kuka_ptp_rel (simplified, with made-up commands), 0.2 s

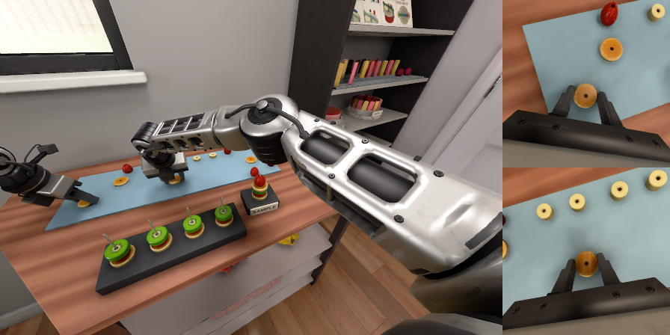R joints 97 -11 -118 46 -86 61 60, 616 58 25, 43 -1 -90, 0 -100 1, 41. L joints 102 46 -118 71 -72 50 -9, 610 302 26, 37 -20 -91, -48 -88 0, 43. Torso joints 320. Base. Camera 122 -31 388, 75 -28 -59, -35 -94 0

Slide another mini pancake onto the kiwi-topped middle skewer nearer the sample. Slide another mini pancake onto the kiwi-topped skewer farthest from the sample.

R: GRIP(40.1)
L: GRIP(40.0)
